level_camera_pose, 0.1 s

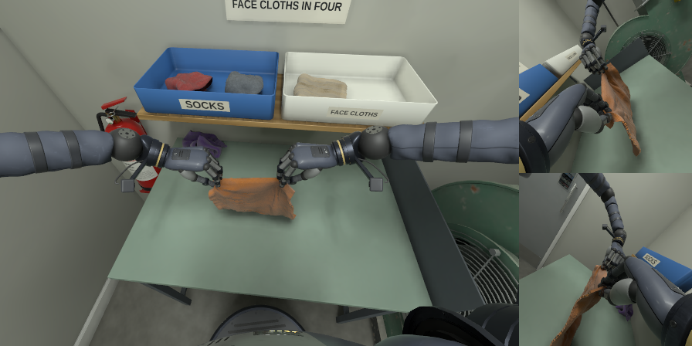R 64 435 316, -50 87 -1, -87 -50 -3, 0, tips 14 40 125, 21 51 126, 4 50 127, -13 47 121, -28 49 110. L -127 468 336, 37 93 3, -93 37 -7, 0, tips 16 -45 122, 20 -58 126, 3 -54 125, -12 -50 122, -27 -51 109. Base. Head -6 52. Camera 1487, 0 78 62, 100 0 0
R516609329450587499413450497000t500500500i500500500m500500500r500500500l500500500 L468617334537593503407537493000t500500500i500500500m500500500r500500500l500500500 B500500500 E500500

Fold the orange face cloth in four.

R516611323450587497413450495000t507539478i498480491m501486491l500501500 L467620328537593503407537493001t503472484i500523490m501508496l500499500 E499500
